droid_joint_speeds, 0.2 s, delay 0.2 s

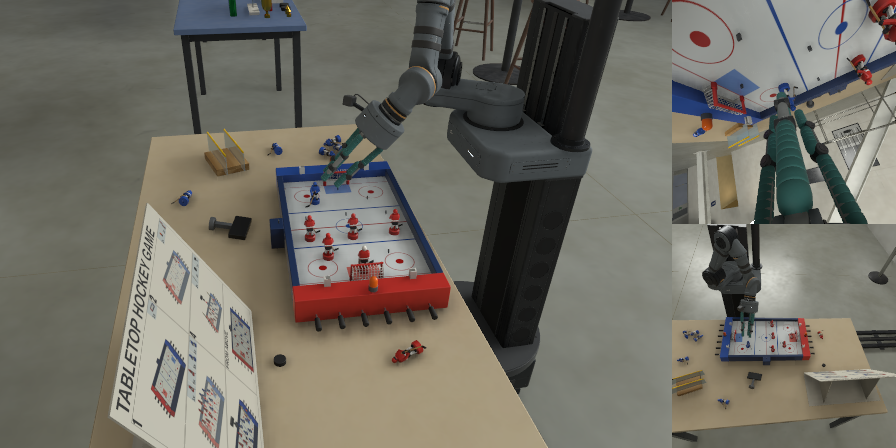R joints 31 -91 21 137 111 -44 134, 505 105 107, 63 -12 -77, -11 97 -24, 34. Torso joints 704. Base. Camera 723 1248 739, -16 -82 -55, -98 19 1

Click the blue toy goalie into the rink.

[0.29, 0.16, -0.43, 0.25, -0.28, 0.54, -1.10, 0.74, -0.012, 0.000, 0.000, 0.00]
